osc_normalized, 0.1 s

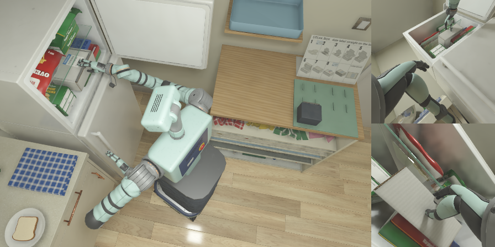R 648 -29 1237, 76 34 -54, 49 23 84, 45, tips 12 31 104, 18 87 105, 3 90 105. L 317 230 954, 88 1 -47, -47 0 -88, 81, tips 13 26 94, 17 -104 94, 4 -104 95. Base. Camera -263 324 2250, 26 -35 -90, -81 -58 -1

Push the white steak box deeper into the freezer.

[0.034, 0.015, 0.003, 0.000, 0.000, 0.000, -0.11, 0.000, 0.000, 0.000, 0.000, 0.000, 0.000, 0.000, 0.000, 0.000, 0.000, 0.000, 0.000, 0.000, 0.000, 0.000, -1.00, 0.000, 0.000, 0.000, 0.000, 0.000, 0.000, 0.000, 0.000, 0.000, 0.000, 0.000, 0.000]
